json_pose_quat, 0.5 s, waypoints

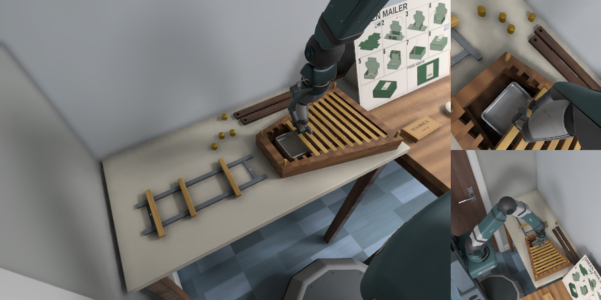R 461 -26 68, -55 4 -83, 83 -6 -56, 0, tips 33 63 107, 20 42 64, 5 43 113. Base. Camera 142 357 594, 58 -25 -78, -49 -87 -9
{"arm": {"position": [0.461, -0.026, 0.068], "rotation": [0.212, -0.700, -0.652, 0.199], "gripper": 0.000, "thumb": [0.033, 0.063, 0.107], "index": [0.020, 0.042, 0.064], "middle": [0.005, 0.043, 0.113]}, "base": [0.000, 0.000, 0.000]}

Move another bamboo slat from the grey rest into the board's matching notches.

{"arm": {"position": [0.466, 0.068, 0.081], "rotation": [0.219, -0.703, -0.649, 0.195]}}
